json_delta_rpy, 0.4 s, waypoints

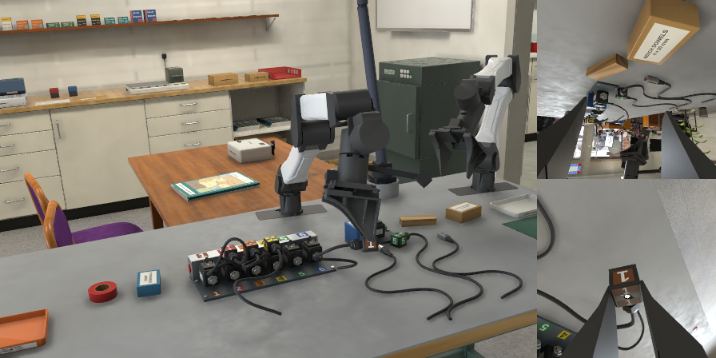R 613 -272 145, 36 -24 -90, 90 -16 41, 27. L 218 119 114, 41 -59 -70, 87 48 10, 75. Camera 1514 -615 551, -94 17 -29, 19 98 -6

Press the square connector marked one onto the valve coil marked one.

{"right": {"position": {"x": -29.1, "y": -45.3, "z": 60.0}, "rotation": {"roll": -7.6, "pitch": 0.7, "yaw": 22.4}, "grip": 0.23}, "left": {"position": {"x": 0.3, "y": 0.2, "z": 0.0}, "rotation": {"roll": 0.0, "pitch": 0.0, "yaw": 0.1}}}
